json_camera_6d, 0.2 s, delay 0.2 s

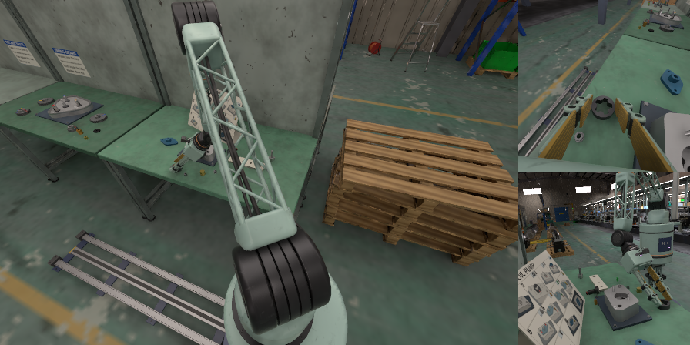R -466 -44 1189, -72 43 54, 10 -71 70, 57. Base. Camera 859, 0 -70 -72
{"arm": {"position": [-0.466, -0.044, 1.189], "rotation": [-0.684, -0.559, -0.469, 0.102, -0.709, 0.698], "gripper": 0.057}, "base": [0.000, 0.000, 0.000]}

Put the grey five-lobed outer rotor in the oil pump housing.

{"arm": {"position": [-0.466, -0.052, 1.180], "rotation": [-0.684, -0.561, -0.466, 0.106, -0.709, 0.697], "gripper": 0.047}, "base": [0.000, 0.000, 0.000]}
